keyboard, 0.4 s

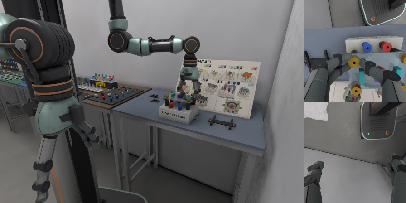R -172 237 270, 0 100 0, 23 0 97, 126, tips 0 -75 146, 12 74 147, -12 74 147. L 165 254 717, 0 100 0, -80 0 60, 14, tips 0 16 145, 12 -15 146, -12 -15 146. Base. Camera 374, -1 35 94, 100 2 0

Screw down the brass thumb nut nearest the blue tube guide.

L> d1 w1 e20 z5 thumb 0 13 5 index 0 -10 2 middle 0 -12 3
